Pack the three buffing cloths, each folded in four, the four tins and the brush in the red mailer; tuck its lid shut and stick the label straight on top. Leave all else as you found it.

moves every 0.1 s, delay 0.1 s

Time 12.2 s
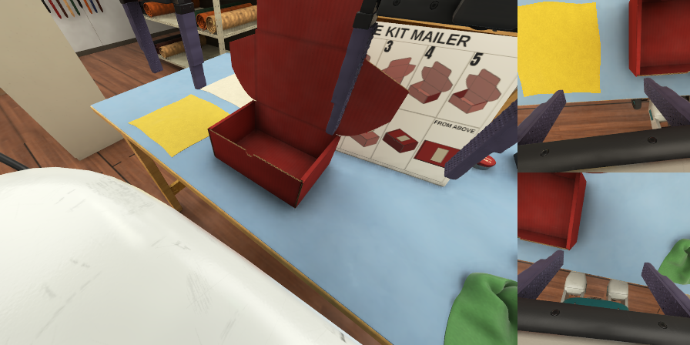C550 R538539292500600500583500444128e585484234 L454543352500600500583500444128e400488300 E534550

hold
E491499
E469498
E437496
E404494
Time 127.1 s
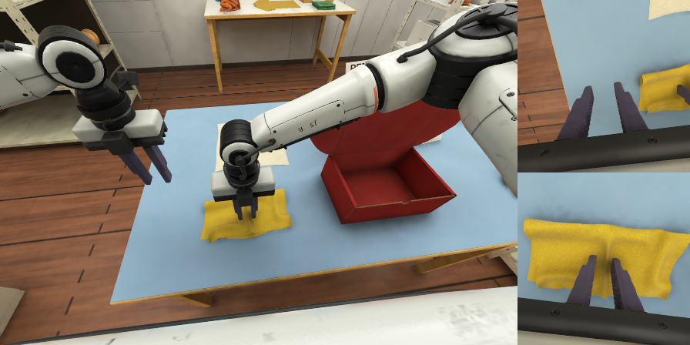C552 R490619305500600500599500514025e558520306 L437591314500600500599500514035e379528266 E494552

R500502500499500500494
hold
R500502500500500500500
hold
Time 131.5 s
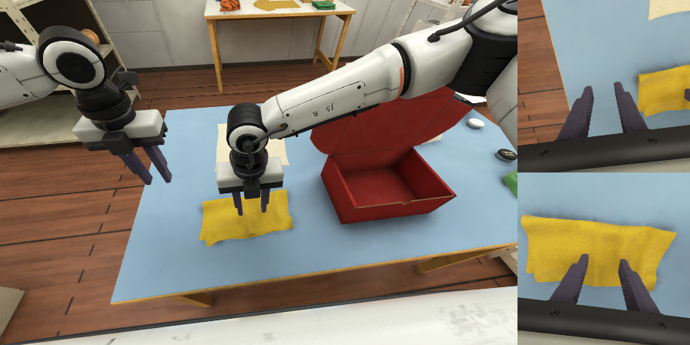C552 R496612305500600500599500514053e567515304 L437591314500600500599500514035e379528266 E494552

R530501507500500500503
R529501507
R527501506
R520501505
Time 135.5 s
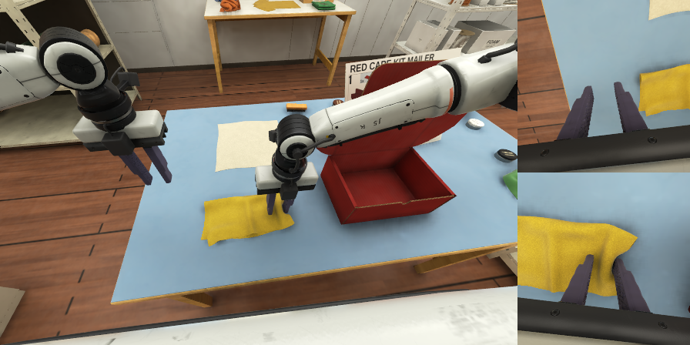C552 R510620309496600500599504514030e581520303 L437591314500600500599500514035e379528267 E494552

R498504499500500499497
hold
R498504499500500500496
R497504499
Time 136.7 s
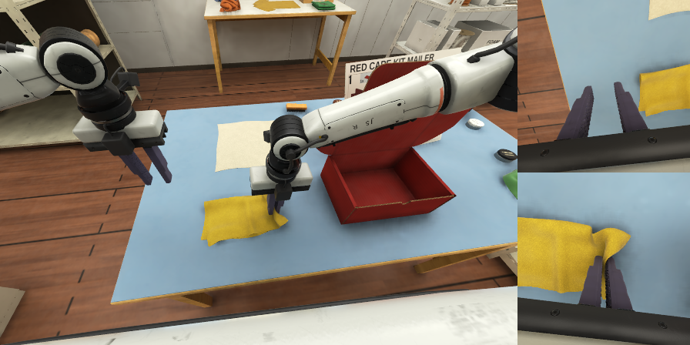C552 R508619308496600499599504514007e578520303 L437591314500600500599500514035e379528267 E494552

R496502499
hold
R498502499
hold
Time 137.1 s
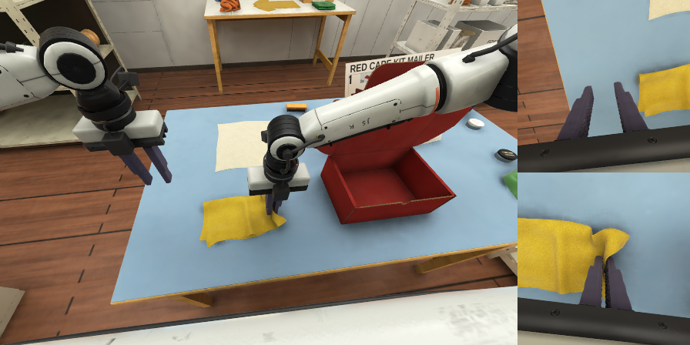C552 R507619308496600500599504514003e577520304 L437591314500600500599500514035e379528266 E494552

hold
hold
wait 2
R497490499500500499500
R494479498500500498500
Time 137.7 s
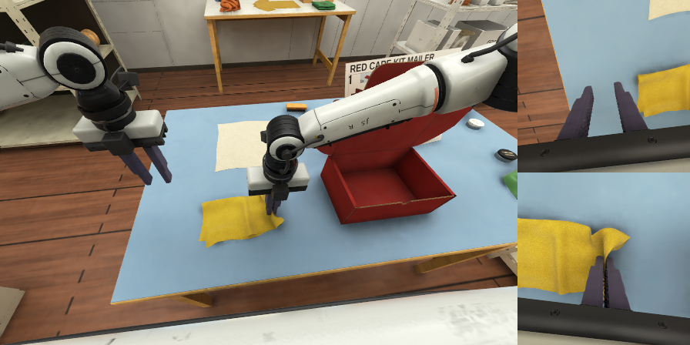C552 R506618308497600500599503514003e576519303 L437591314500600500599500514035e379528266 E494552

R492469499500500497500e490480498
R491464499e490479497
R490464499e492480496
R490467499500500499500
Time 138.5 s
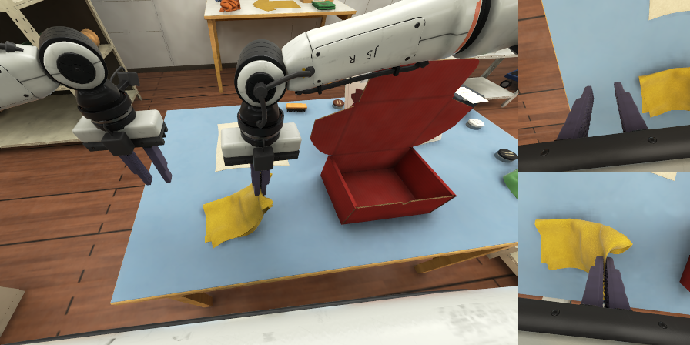C552 R498589307500600500599500514003e571504301 L437591314500600500599500514035e379528266 E494552

R496469500
R498469501
R502467502e504485492
R506466502e507485491
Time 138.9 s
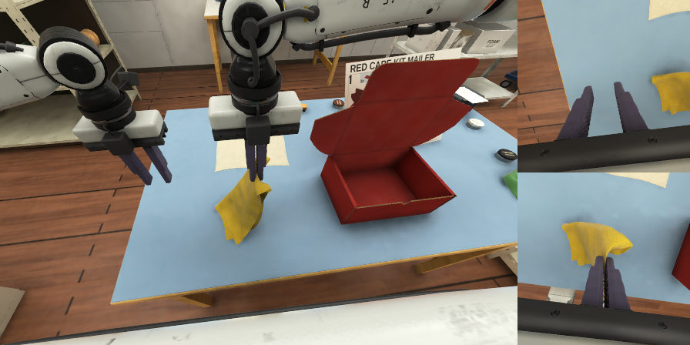C552 R497575308500600500599500514003e571498298 L437591314500600500599500514035e379528266 E494552

R510465502e510487491
R513465502e512488490
R516466503e513489490
R518468503e513490490
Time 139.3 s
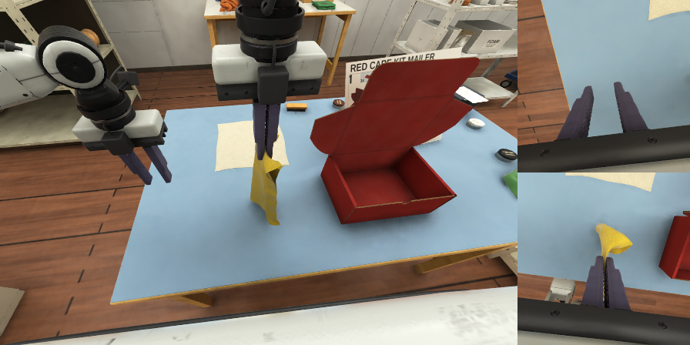C552 R502559309500600500599500514003e576493293 L437591314500600500599500514035e379528266 E494552

R519473503e514492491
R520477504
R520483504
R521487504
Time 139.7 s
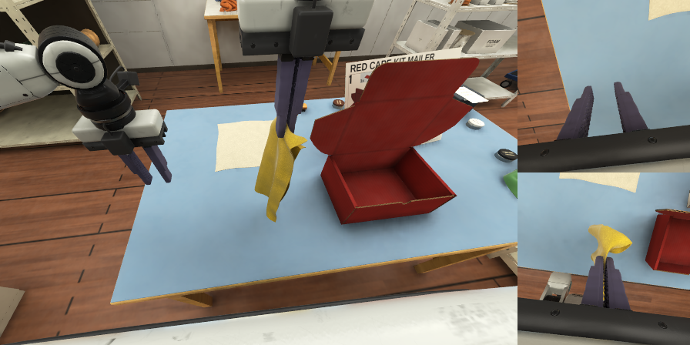C552 R511549310500600500599500514003e583491290 L437591314500600500599500514035e379528266 E494552

R524490504
R527491504
R530492505
R533492506e523503489
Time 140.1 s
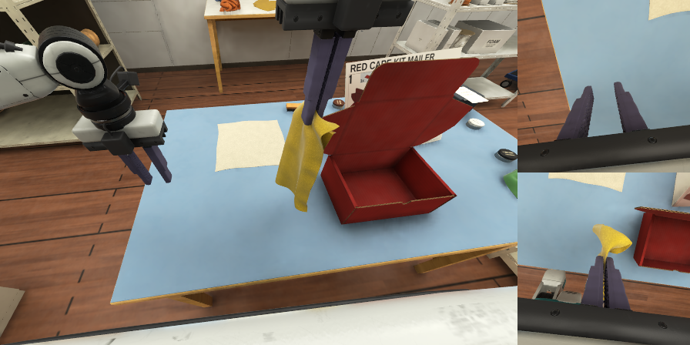C552 R522544312499600500599500514003e592492287 L437591314500600500599500514035e379528266 E494552

R535493506e523503487
R535494505e523506488
R536495506e522508488
R536496506e521508488
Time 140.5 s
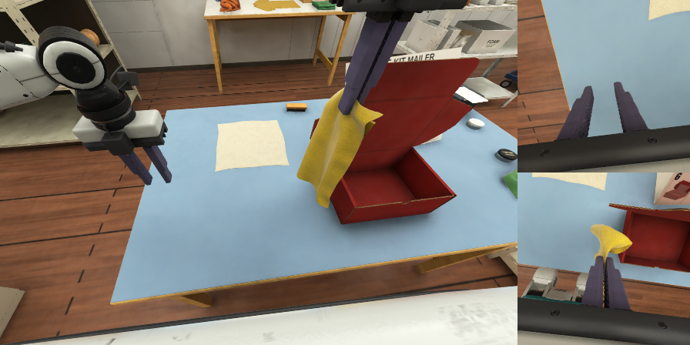C552 R538542315499600500599500514003e602495281 L437591314500600500599500514035e379528266 E494552

R535497506e519509489
R535499506e518509489
R535500506e518510488
R536501507e517510488
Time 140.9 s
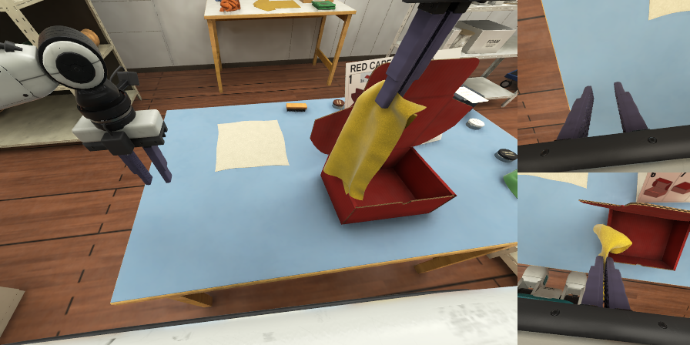C552 R553541317499600500599501514003e611499276 L437591314500600500599500514035e379528266 E494552

R539502507e517511487
R541502507
R542502508
R542503508
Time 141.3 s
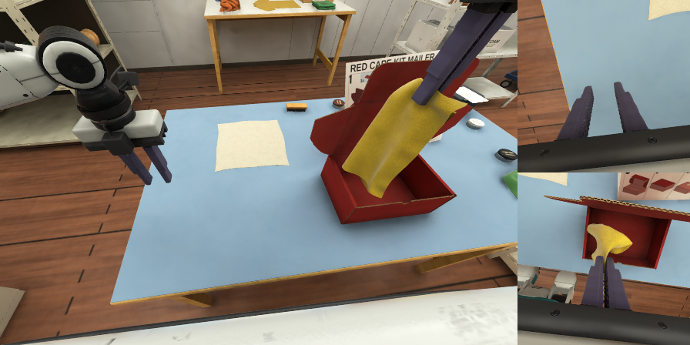C552 R571542321499600500599501514003e618505270 L437591314500600500599500514035e379528266 E494552

R542504508
R541504508
R538503507
R534503506e506503491
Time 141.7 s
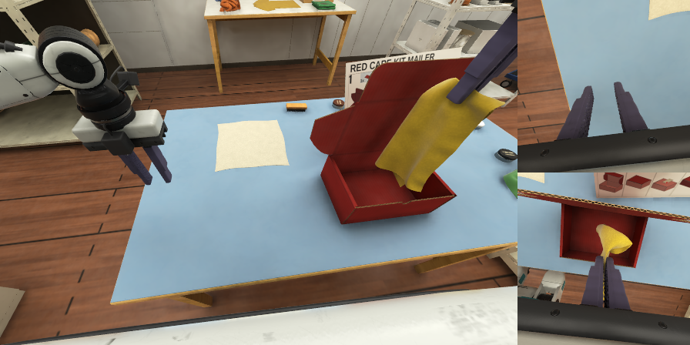C552 R589543324499600500599501514003e623510266 L437591314500600500599500514035e379528266 E494552

R529503505e505500491
R524502505
R517502504
R511502502
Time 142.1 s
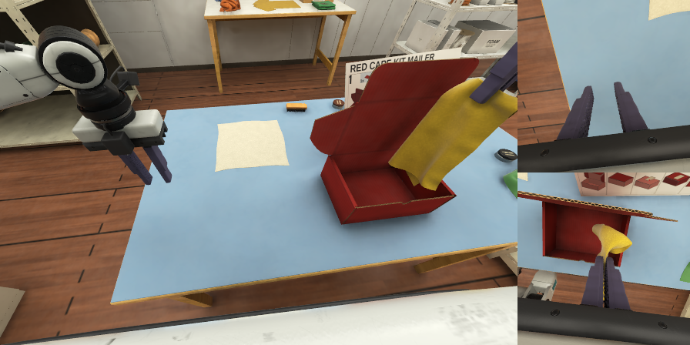C552 R600545326500600500599500514003e625510264 L437591314500600500599500514035e379528266 E494552

hold
R501500500
hold
hold
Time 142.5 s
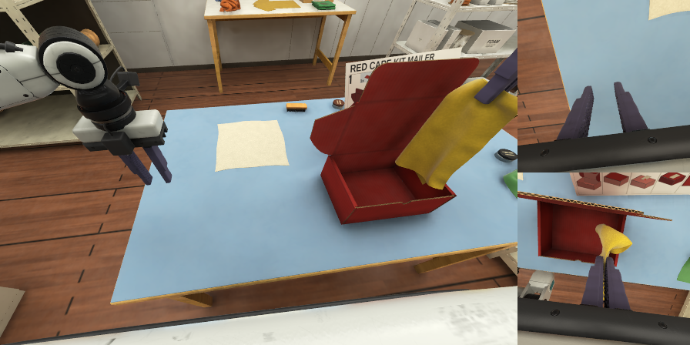C552 R601545326500600500599500514003e625511263 L437591314500600500599500514035e379528266 E494552

hold
hold
hold
hold
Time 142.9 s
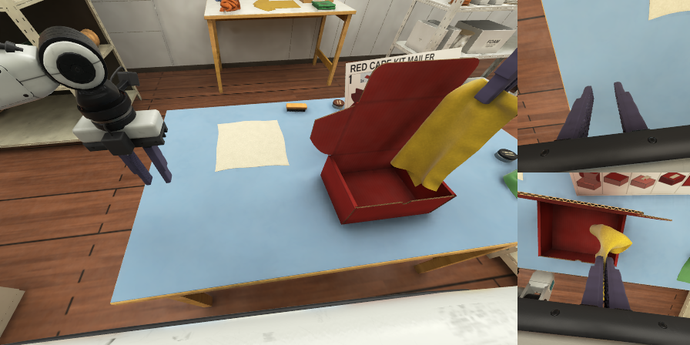C552 R601545326500600500599500514003e625511263 L437591314500600500599500514035e379528266 E494552

hold
hold
hold
hold
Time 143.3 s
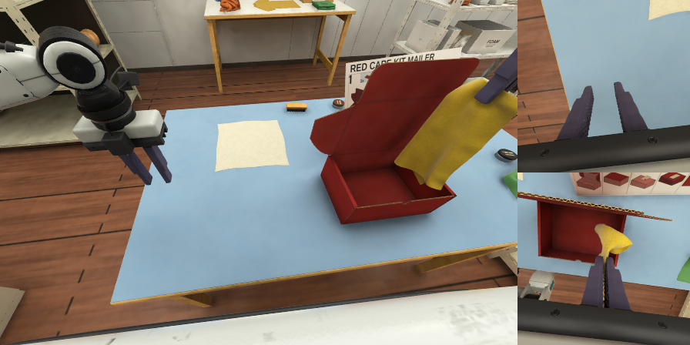C552 R601545326500600500599500514003e625511263 L437591314500600500599500514035e379528266 E494552

hold
hold
hold
hold
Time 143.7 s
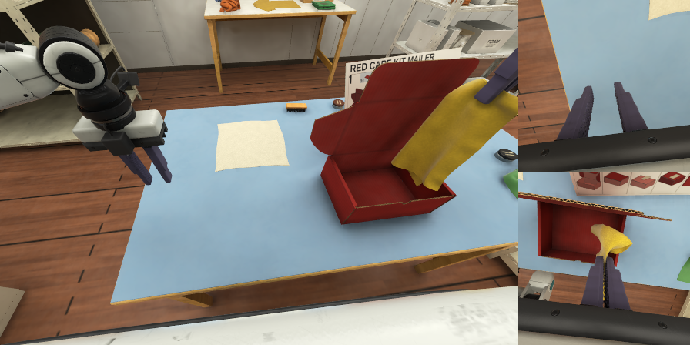C552 R601545326500600500599500514003e625511263 L437591314500600500599500514035e379528266 E494552

hold
hold
hold
hold
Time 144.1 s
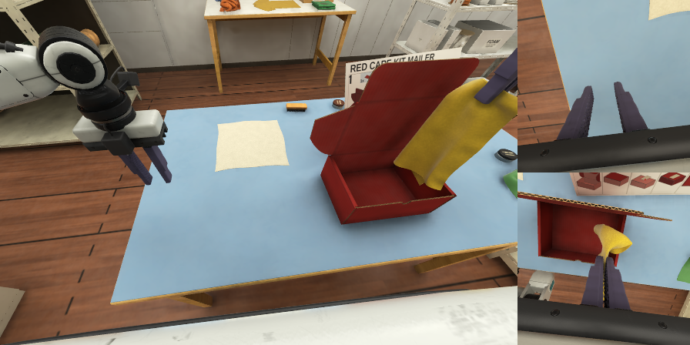C552 R601545326500600500599500514003e625511263 L437591314500600500599500514035e379528266 E494552

hold
hold
hold
hold
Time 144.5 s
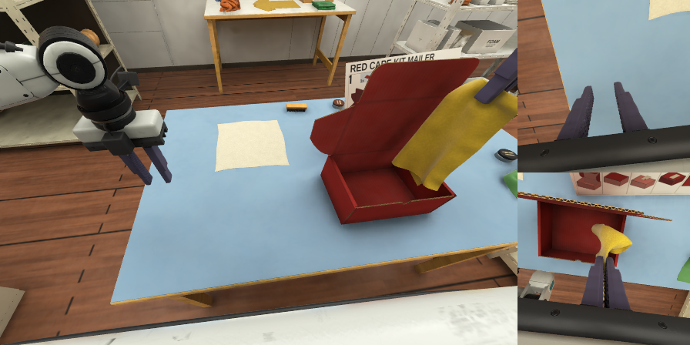C552 R601545326500600500599500514003e625511263 L437591314500600500599500514035e379528266 E494552

hold
hold
hold
hold
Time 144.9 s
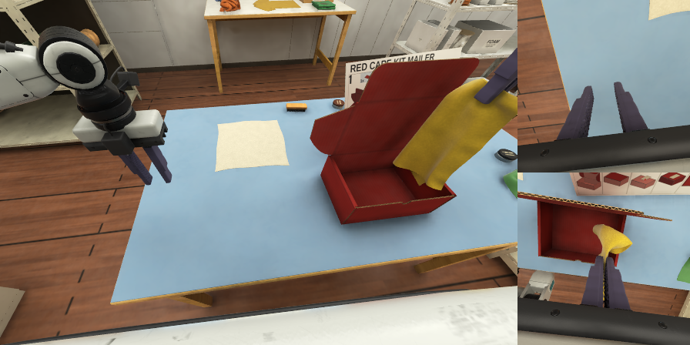C552 R601545326500600500599500514003e625511263 L437591314500600500599500514035e379528266 E494552

hold
hold
hold
hold
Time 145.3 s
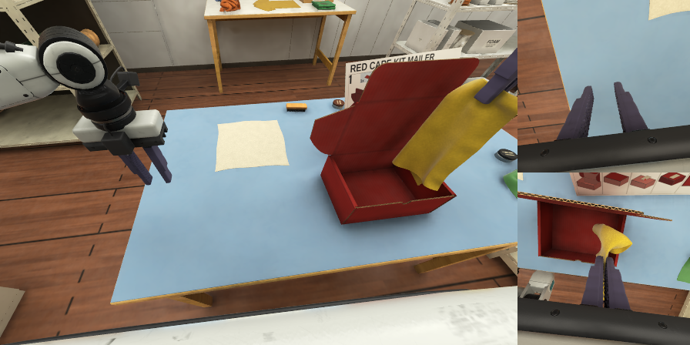C552 R601545326500600500599500514003e625511263 L437591314500600500599500514035e379528266 E494552

R502503502
R505507504
R509513507
R510517508
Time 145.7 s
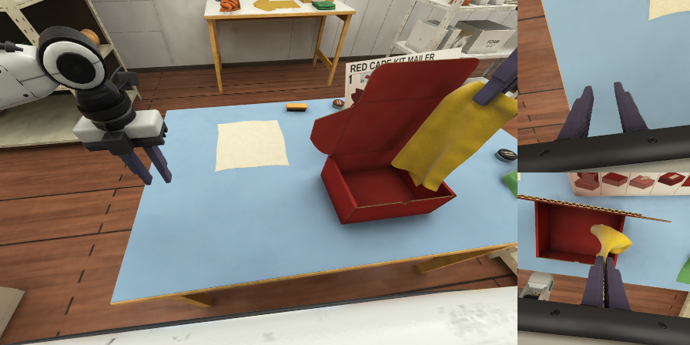C552 R603548328500600500599500514003e625512264 L437591314500600500599500514035e379528266 E494552

R509519507
R508519505
R506519504
R504519502
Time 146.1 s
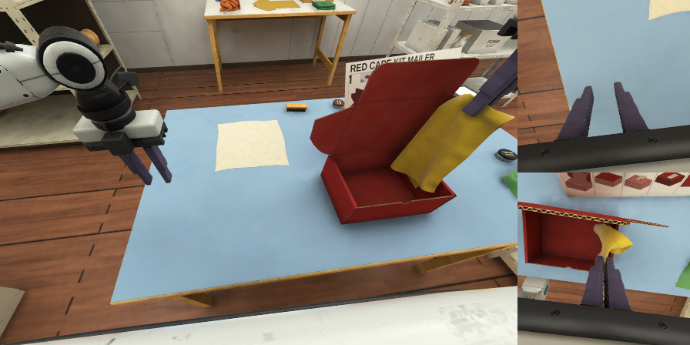C552 R606556331500600500599500514003e626515263 L437591314500600500599500514035e379528266 E494552

R503519501
R503519500
R501517500
R499515500
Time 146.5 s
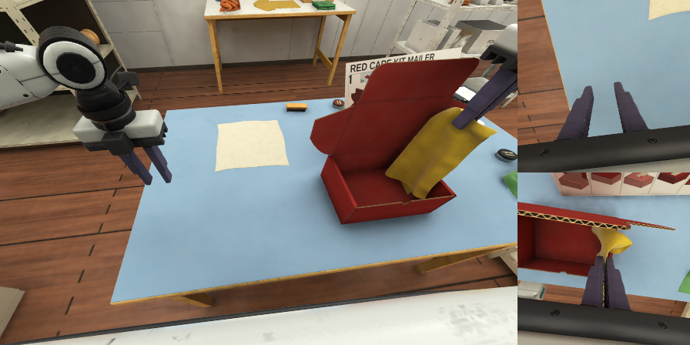C552 R607565331500600500599500514003e628518262 L437591314500600500599500514035e379528266 E494552

R493513499
R487512499
R484511498e499497501
R482510498
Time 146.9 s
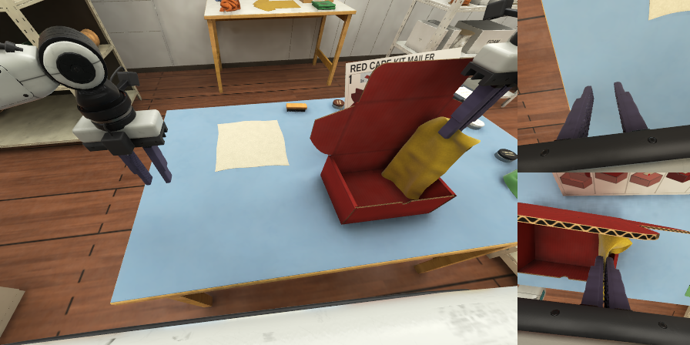C552 R603570330500600500599500514003e628519261 L437591314500600500599500514035e379528266 E494552

R483510497
R485511498
R486511498
R485512498
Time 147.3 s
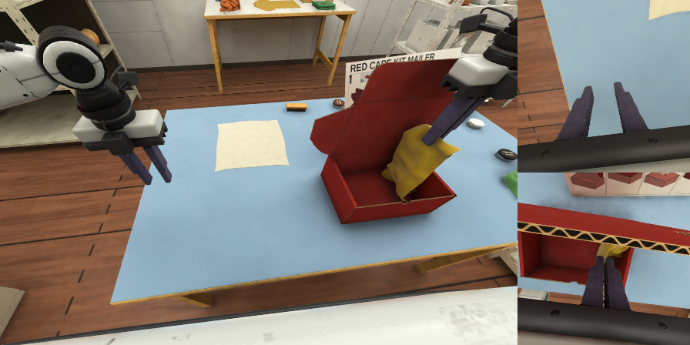C552 R596575329500600500599500514003e628519262 L437591314500600500599500514035e379528266 E494552

R486512498
R487512498
R487513498
R487513499
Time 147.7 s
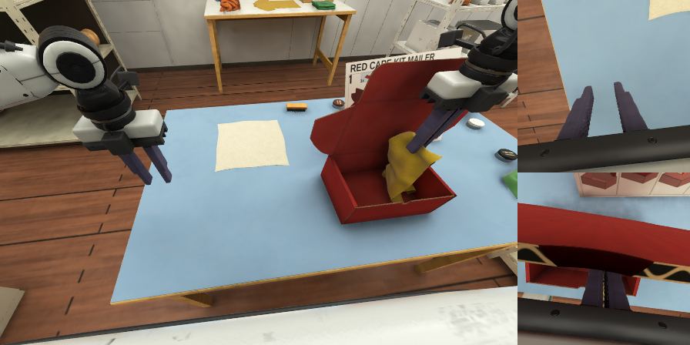C552 R590580328500600500599500514003e627520264 L437591314500600500599500514035e379528266 E494552

R488514498
R487515498
R487515498
R488515498
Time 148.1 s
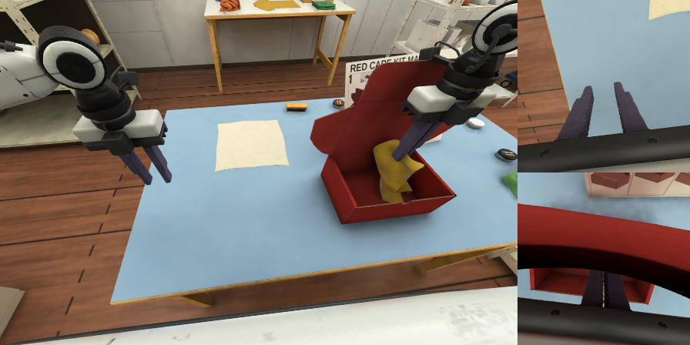C552 R584587328500600500599500514003e626521266 L437591314500600500599500514035e379528266 E494552

R490515499
R493516499
R497517500
R500517500
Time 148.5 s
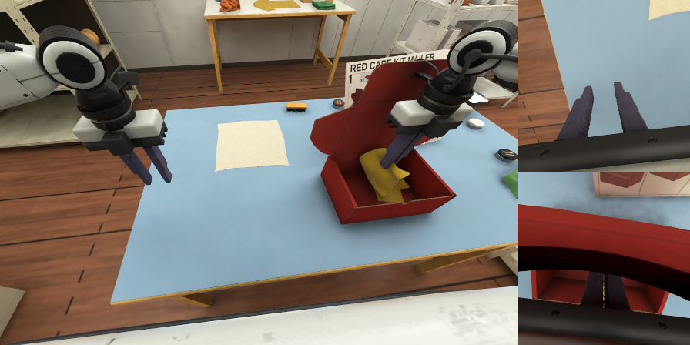C552 R581594327500600500599500514003e626522267 L437591314500600500599500514035e379528266 E494552

R503517500
R506518500
R508518500
R509517501
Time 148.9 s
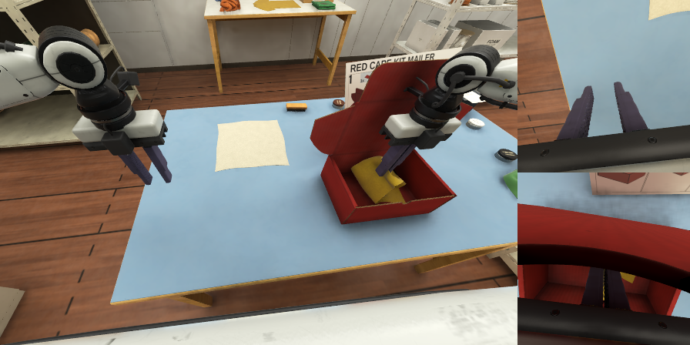C552 R583602327500600500599500514003e626525266 L437591314500600500599500514035e379528266 E494552

R512516502e501501498
R515516502
R516515502
R516514502
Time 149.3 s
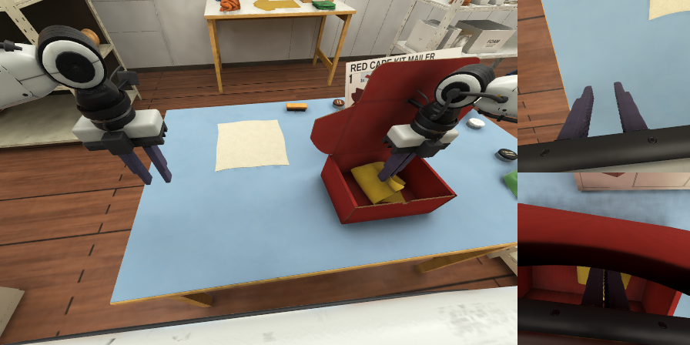C552 R589609328500600500599500514003e627526265 L437591314500600500599500514035e379528266 E494552

R514510502
R510507501
hold
R501501500
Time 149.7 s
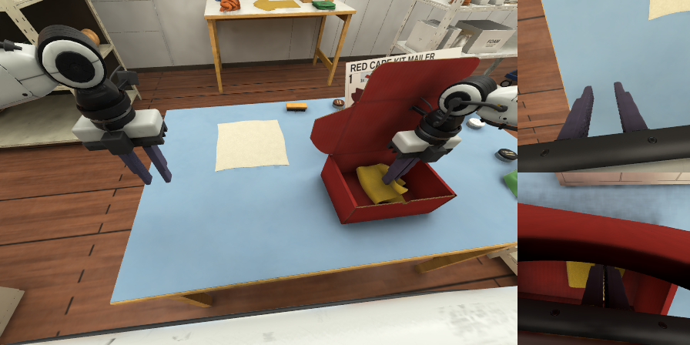C552 R593612329500600500599500514003e628527264 L437591314500600500599500514035e379528266 E494552

hold
hold
R497492499
R494481498
R492470497
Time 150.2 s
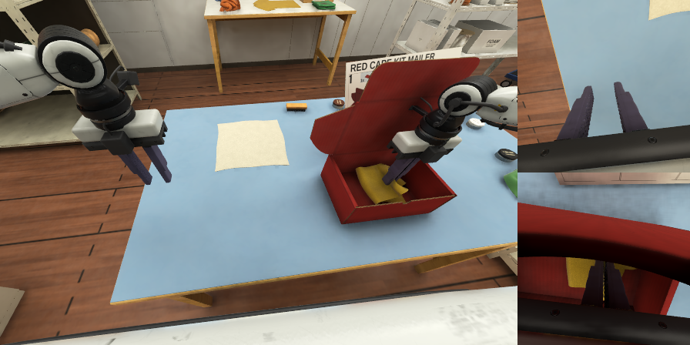C552 R593610328500600500599500514003e628527263 L437591314500600500599500514035e379528266 E494552

R490463496
R492462496
R495464497
R497466498
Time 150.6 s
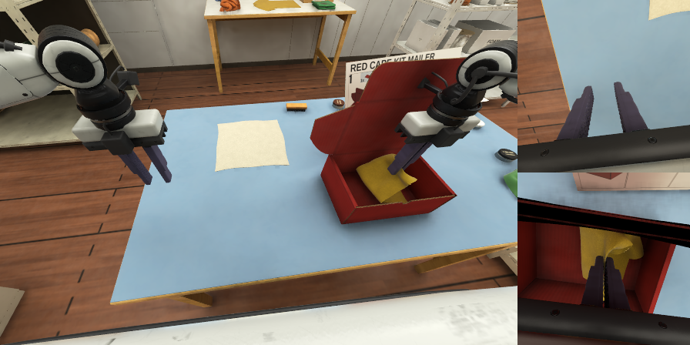C552 R589594327500600501599500514003e628524262 L437591314500600500599500514035e379528266 E494552

R498467498e498489501
R499466498
R499466498
R498468498
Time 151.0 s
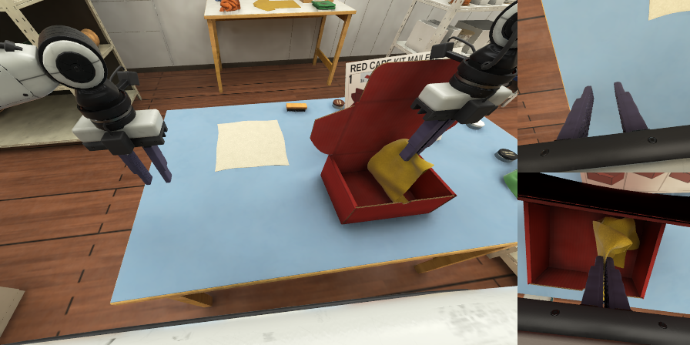C552 R588579326500600501599500514003e628520262 L437591314500600500599500514035e379528266 E494552

R498468498
R497468498
R495467497
R490466496
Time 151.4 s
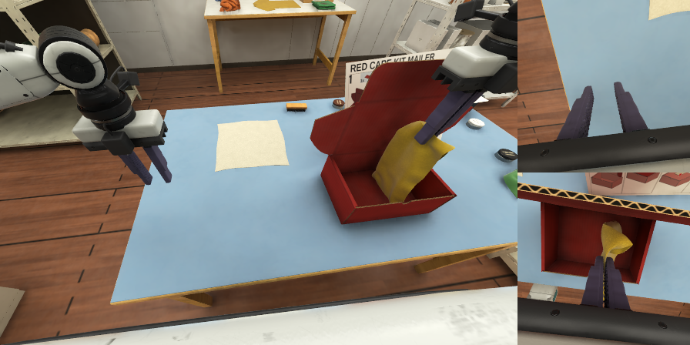C552 R587565325500600500599500514003e626516264 L437591314500600500599500514035e379528266 E494552

R486465495e492482506
R483466495
R481469494
R479475494
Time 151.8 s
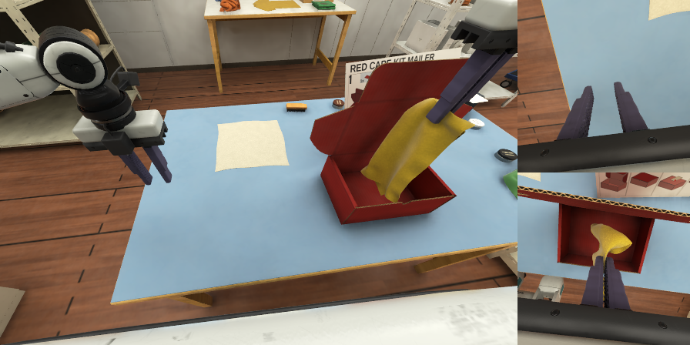C552 R581550323500600501599500514003e622509267 L437591314500600500599500514035e379528266 E494552

R478481494
R477489494
R476495495
R474498495e491490506
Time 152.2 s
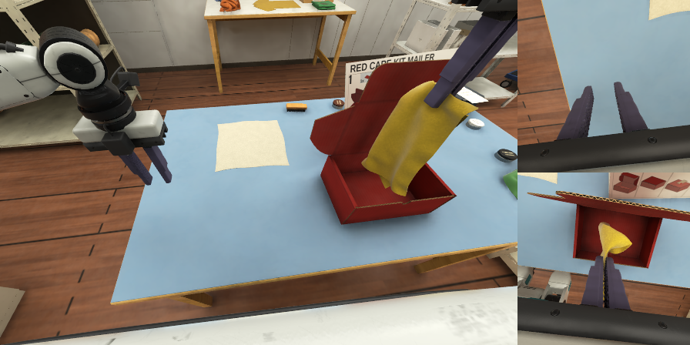C552 R571543320500600500599500514003e618504270 L437591314500600500599500514035e379528266 E494552

R473499494
R470499493
R469500493
R467499494
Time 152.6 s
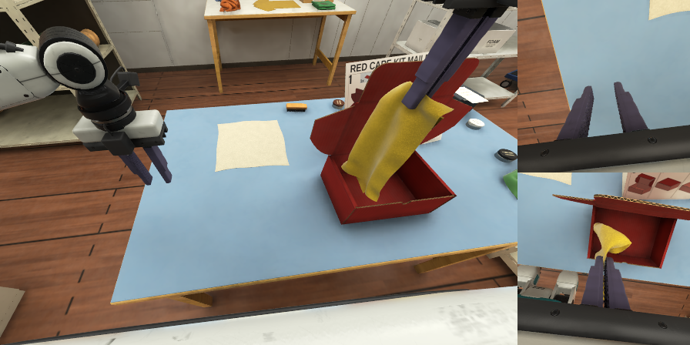C552 R558542317501600500599499514003e613500274 L437591314500600500599500514035e379528266 E494552

R466499493e483488510
R465500493e482488510
R464499493e480488511
R464499493e479489511
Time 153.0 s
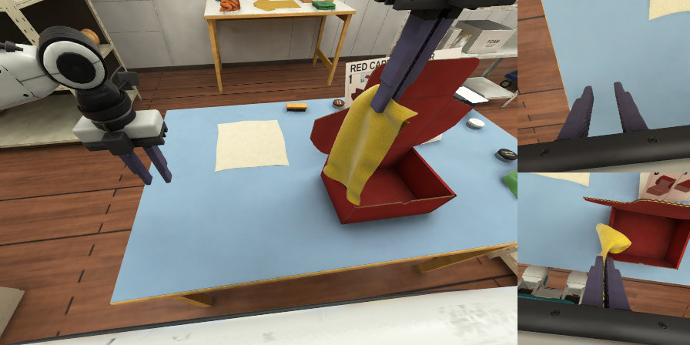C552 R543542314501600500599499514003e605495279 L437591314500600500599500514035e379528266 E494552

R464499493e478489510
R465500493e477490510
R466500493e476491510
R466500494e476492509
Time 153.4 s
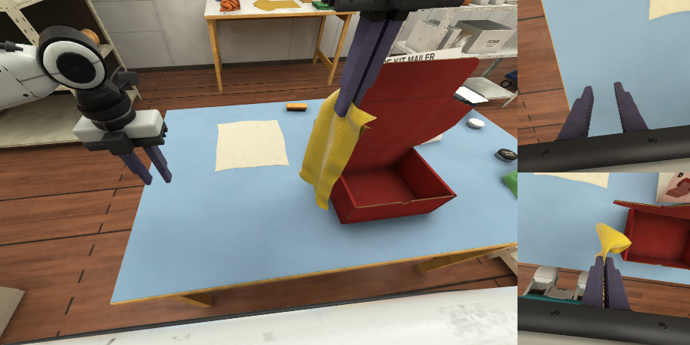C552 R528542311501600500599499514003e594490284 L437591314500600500599500514035e379528266 E494552

R466500494e475492508
R464502494e473492508
R462503493e470493508
R460505493e468494508
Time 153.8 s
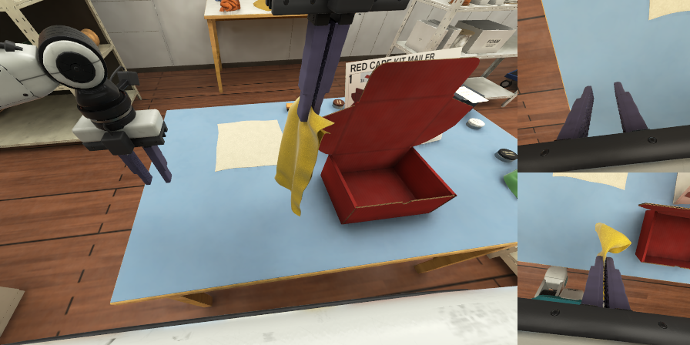C552 R512542308500600500599500514003e581486287 L437591314500600500599500514035e379528266 E494552

R459506493e466496507
R459508493e466497506
R461509493e466499505
R463510493e468500504
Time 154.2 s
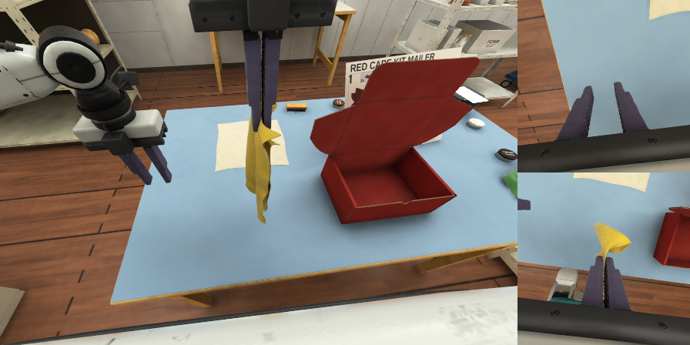C552 R494545305501600500599499514003e565485290 L437591314500600500599500514035e379528266 E494552

R466511494e471502503
R471512495e475503503
R477514496e480505502
R484515497e487505502
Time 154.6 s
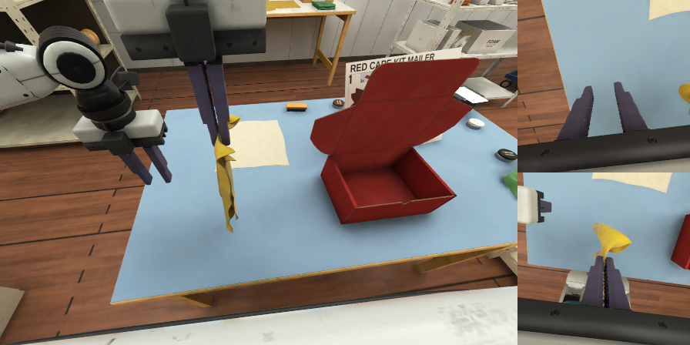C552 R481550302501600500599500514003e554486291 L437591314500600500599500514035e379528266 E494552

R491516499e493505503
R496522500
R499529500
R500533500
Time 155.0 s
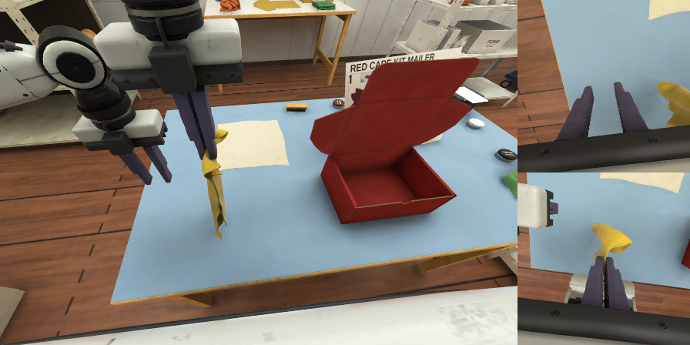C552 R477559302500600500599500514003e551490293 L437591314500600500599500514035e379528266 E494552

R502533500
R506531501
R512528502e510508505
R519525502e516506504
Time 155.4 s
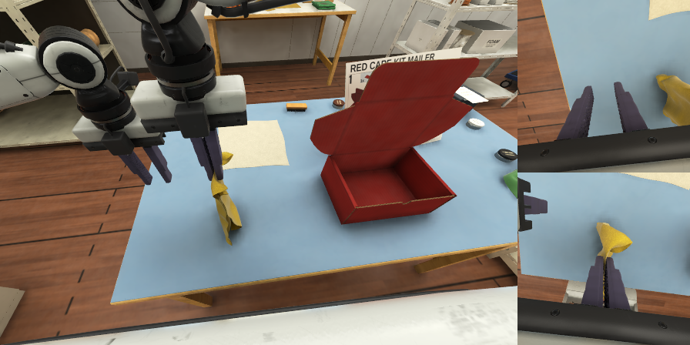C552 R479573302500600500599500514003e553495297 L437591314500600500599500514035e379528266 E494552

R524524503e521507505
R527524503e523508505
R528523504e523508503
R526523504e522510503
